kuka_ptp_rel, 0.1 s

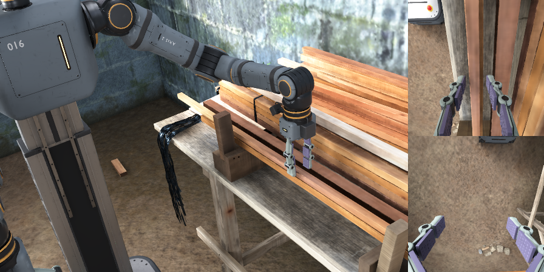R joints 55 0 59 0 -115 0, 641 -216 265, 0 0 -100, 0 100 0, 106. L joints 11 49 86 49 -98 -3, 459 480 141, 0 0 -100, 0 100 0, 40. Torso joints 760. Camera 1232 -156 836, -78 38 -50, 51 85 -14

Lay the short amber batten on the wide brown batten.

L: PTP_REL {A1 -0.06, A2 -0.70, A3 -0.78, A4 -0.74, A5 0.65, A6 -0.52}
